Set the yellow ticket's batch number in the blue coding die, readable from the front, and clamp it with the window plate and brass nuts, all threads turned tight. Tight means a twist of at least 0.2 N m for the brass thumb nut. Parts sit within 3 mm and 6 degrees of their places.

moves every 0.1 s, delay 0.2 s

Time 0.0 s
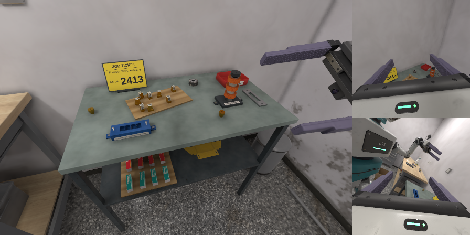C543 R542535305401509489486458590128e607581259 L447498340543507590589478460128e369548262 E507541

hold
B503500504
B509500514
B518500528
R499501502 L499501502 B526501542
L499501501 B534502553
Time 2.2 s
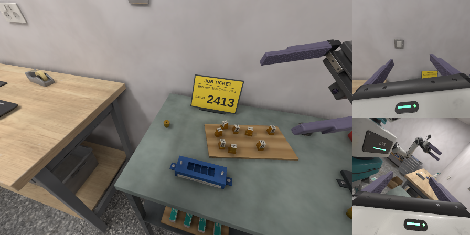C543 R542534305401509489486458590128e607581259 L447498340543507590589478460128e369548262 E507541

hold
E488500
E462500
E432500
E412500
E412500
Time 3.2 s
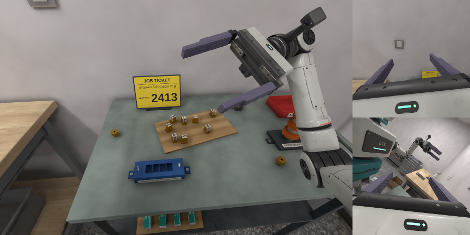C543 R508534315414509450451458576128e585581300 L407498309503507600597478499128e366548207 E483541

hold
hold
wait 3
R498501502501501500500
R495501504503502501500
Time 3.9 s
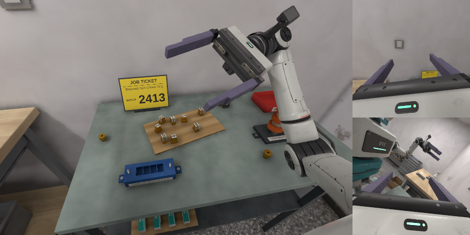C543 R504534316417509446447458574128e582581304 L403498304498507600597478504128e368548200 E480541

R491502506505503501500e500497502
R487503510508504501500e502496502
R485504513510506501500e501495503
R482505516512507501500e501496503
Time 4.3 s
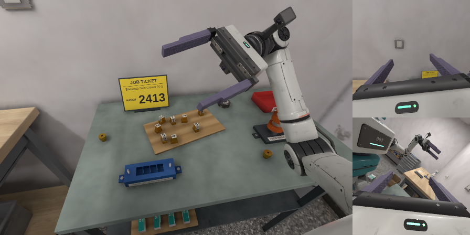C543 R501535318415511449450453573128e581581304 L403498304498507600597478504128e368548200 E480541

R480506519516508502500e501495503
R479507522519509502500e502494503
R478508525521509502500e502492504
R477508529525510501500e502492504
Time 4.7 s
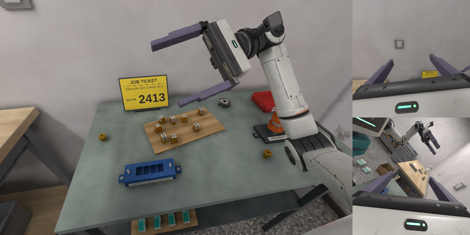C543 R492538325409519462459437566128e581578306 L403498304498507600597478504128e368548200 E480541

R478507533528510501500e502490505
R479506535532510500500e502490505
R481505538536510499500e502490505
R483502540540509498500e504489504
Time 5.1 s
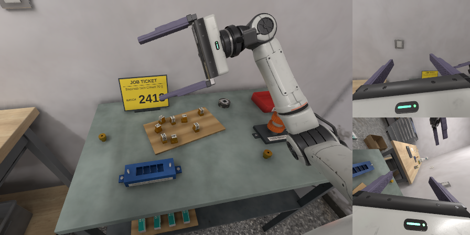C543 R482541339405528484468414541128e582575308 L403498304498507600597478504128e368548200 E480541

R485499541543508496500e503487505
R487494541547507494500e503487505
R490488540551507493500e503488504
R493482537554506491500e505485504
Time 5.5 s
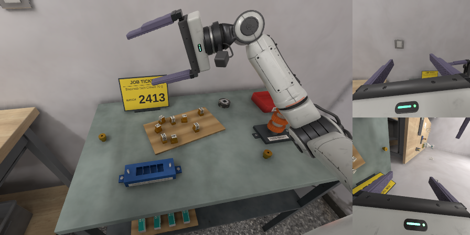C543 R475541356407532516466407486128e583569310 L403498304498507600597478504128e368548200 E480541

R495476533556505488500e506484504
R496471529559504486500e504484504
R498466523562504483500e508484502
R500463514565504481500e510483501
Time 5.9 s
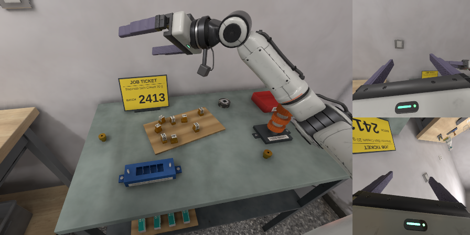C543 R471533372413520545451453426128e584563312 L403498304498507600597478504128e368548200 E480541

R502462506566504479500e513484499
R503464497568504476500e513483498
R503468489569504474500e517481496
R504477481570504473500e518483494
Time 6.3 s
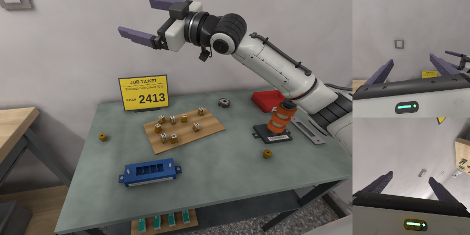C543 R471517377418492556448550431128e589555313 L403498304498507600597478504128e368548200 E480541

R504488474570503472500
R503501468569501471500
R501515464568498470500
R500527462566495471500
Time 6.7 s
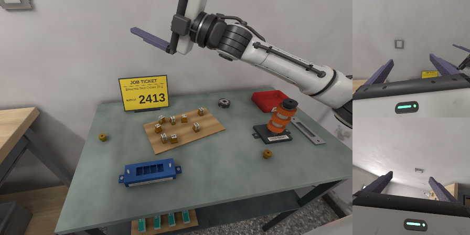C543 R473509368412474540482596522128e596548310 L403498304498507600597478504128e368548200 E480541

R499536461563491472500
R497544461560488473500e505490497
R496548462558484475500e498489502
R496550465556480476500
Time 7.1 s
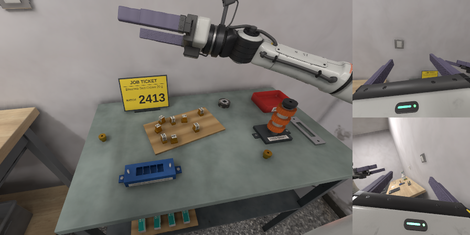C543 R473522351401490511507533594128e603542307 L403498304498507600597478504128e368548200 E480541

R497550470553477477500
R498549476550476478500
R500545483547475480500e480496513
R502540491544474481500e475496514
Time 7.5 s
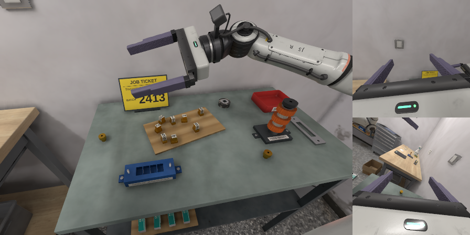C543 R472544336405528486474454585128e601538308 L403498304498507600597478504128e368548200 E480541

R503536499541475481500e473495514
R504529506538476481500e472495513
R506523511534477482500e473494511
R507518515531479483500e475495509
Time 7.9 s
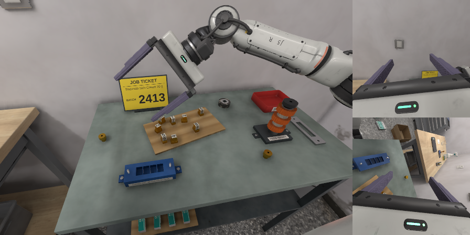C543 R473561333425564483434429524128e591537314 L403498304498507600597478504128e368548200 E480541

R507512518528482483500e474494508
R508507519525484484500e475495507
R508503519522485485500e479496505
R508500519520487486500e481496504
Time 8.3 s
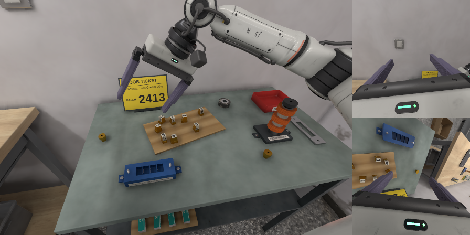C543 R476568340449586498418450471128e579534318 L403498304498507600597478504128e368547200 E480541

R507497518517489487500e483497503
R506495516515491488500e484495502
R505495513512493489500e484497502
R505495511510495491500e486499502
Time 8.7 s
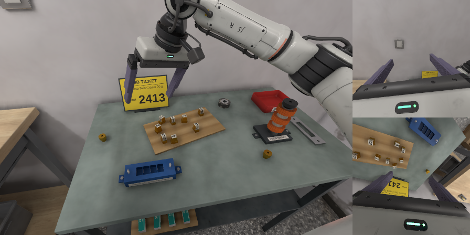C543 R479567349466593516419480444128e570533320 L403498304498507600597478504128e368547200 E480541

R504495509508496492500e489498501
R504496507506496494500e493496500
R502496505504497496500e496498500
R502497503503499497500e497499500
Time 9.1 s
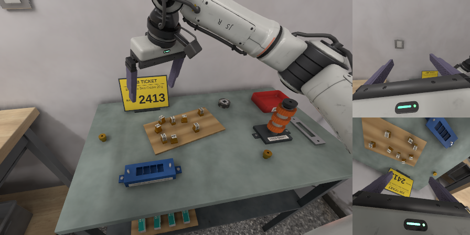C543 R481565353477594527423499436128e564532321 L403498304498507600597478504128e367547200 E480541

hold
hold
hold
hold
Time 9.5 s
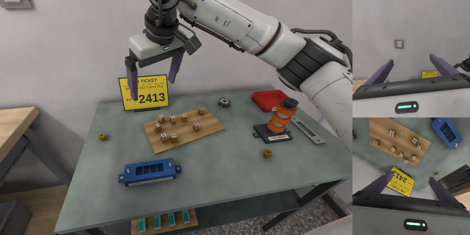C543 R482564354480593530424504435128e563530321 L403498304498507600597478504128e368547200 E480541

R499507500498500499460
R499517500496500498460
R500531500493500495460
R500542500490500493460
R500549500488500492460
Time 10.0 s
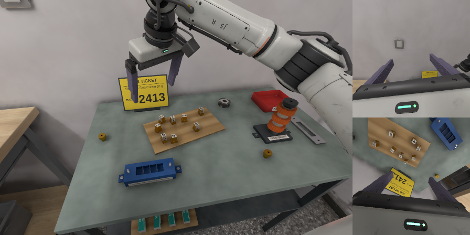C543 R482567354481594527424504435116e562532321 L403498304498507600597478504128e368547200 E480541

R500550500488500492460
R500545500490500493460
R500537500492500494469
R500526499494500496500
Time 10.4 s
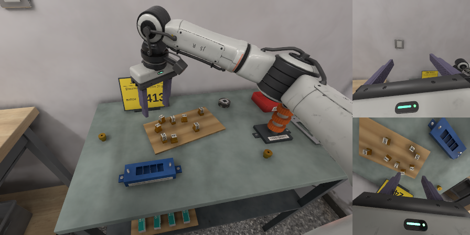C543 R482588354493599510425501434063e555538321 L403498304498507600597478504128e368547200 E480541

R500516499496500498500
R500507500
hold
hold
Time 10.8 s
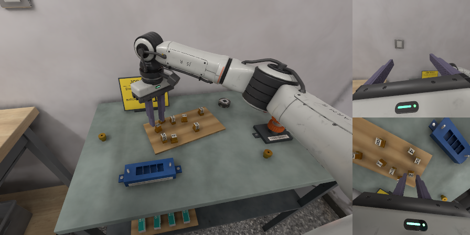C543 R482599354499600500425500434032e548543321 L403498304498507600597478504128e368547200 E480541

R501502500
R501506500
R501512500500500499500
R501515500
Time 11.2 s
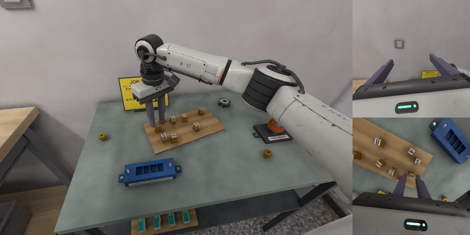C543 R482601354499600500425499434032e549543321 L403498304498507600597478504128e368547200 E480541

R500512500
R500507500
R500503500
R500501500
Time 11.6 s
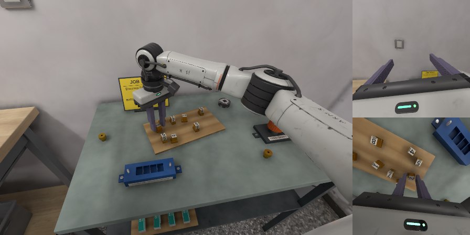C543 R482606354500600500425500434032e549546320 L403498304498507600597478504128e368547200 E480541

hold
hold
R500500500500500500468
hold
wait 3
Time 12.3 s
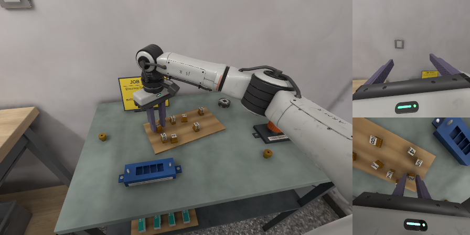C543 R482607354500600500425500434030e549546320 L403498304498507600597478504128e368547200 E480541

hold
R500496500
R500490500
R499480495501506501500
R497471487502516502500
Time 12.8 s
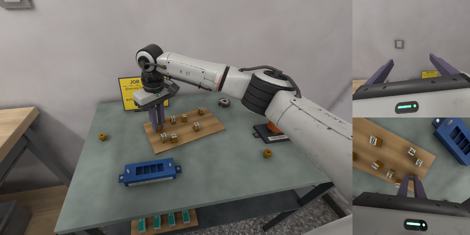C543 R482607354500600500425500434017e549546320 L403498304498507600597478504128e368547200 E480541

R496472481502525503500
R495481476502531504500
R495491474501534505500e510507500
R495497474500535505500
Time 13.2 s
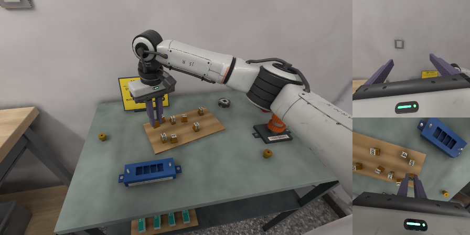C543 R481597350498600502415500448017e551542321 L403498304498507600597478504128e367547200 E480541

R495499475500535504500
R494499474499535504500
R494499473498535504500e500500500
R495499473497535503500e499495500
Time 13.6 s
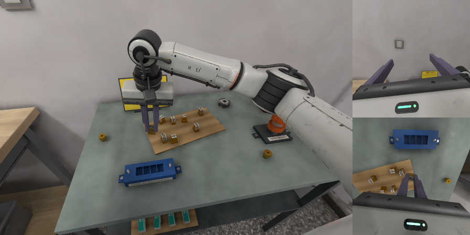C543 R479594338494599508400493503017e555545321 L403498304498507600597478504128e367548200 E480541

R495499474496535502500e495494500 Le500500500
R494499474495535501500e494489501
R494500474495535500500e490491500 Le500501503
R494499474495535500500e487495499
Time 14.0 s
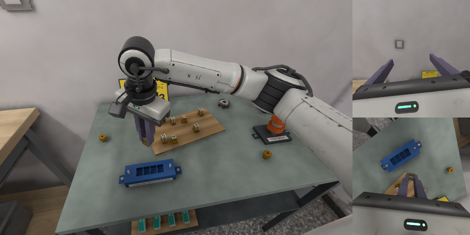C543 R476594326493599508416490554017e554545321 L403499304498507600597478504128e368548199 E480541

R494502473495534499500e487491499
R495507474495534498500e489493499
R496511480496528498500
R497515488498516499500
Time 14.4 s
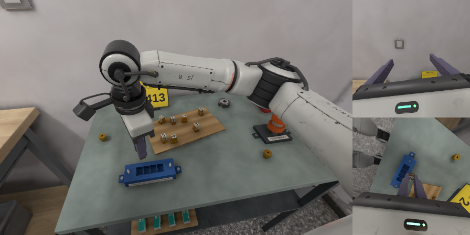C543 R474594314497600503455496589017e549540321 L403498304498507600597478504128e367547200 E480541

R499513495499507500500
R500508499
R500504500500501500500
hold
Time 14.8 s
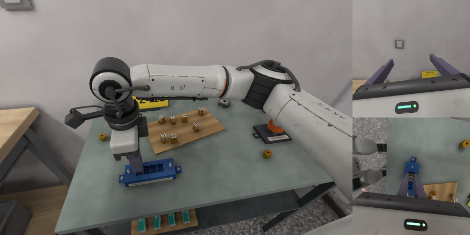C543 R473600308500600500482500598017e546542320 L403498304498507600597478504128e368547200 E480541

hold
hold
R499501500
R499504500
R500506500
